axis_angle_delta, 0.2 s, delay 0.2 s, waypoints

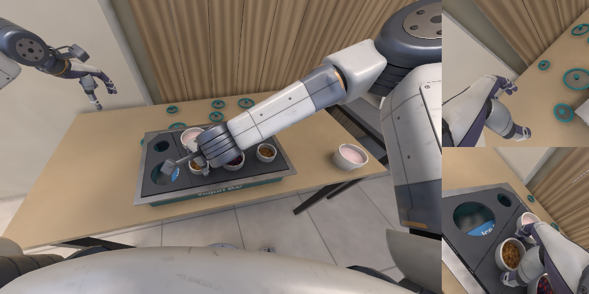R 386 93 118, 0 0 -100, 82 57 0, 73, tips 15 3 124, 24 91 125, 6 90 125, -10 41 62, -22 40 56. L 561 440 237, 0 0 -100, -100 -7 0, 80, tips 15 1 124, 23 -94 125, 6 -94 126, -10 -40 66, -21 -40 59. Base. Camera 126 5 535, 62 4 -78, 6 -100 0

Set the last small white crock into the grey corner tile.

right position: 0.0 -0.2 2.6; rotation: -0.81 -0.05 0.59 0.4; gripper: 8.9; thumb: 0.0 -1.0 -0.1; index: 0.0 0.9 0.0; middle: 0.0 1.1 0.0; ring: 0.0 0.0 0.3; little: 0.1 -0.1 0.3
left position: 0.9 -4.0 -0.9; rotation: 0.00 0.00 -1.00 5.7; gripper: 7.7; thumb: 0.0 -0.1 0.0; index: 0.0 0.1 0.0; middle: 0.0 0.1 0.0; ring: 0.0 0.0 0.0; little: 0.0 0.0 0.0
base: 0.0 0.0 0.0
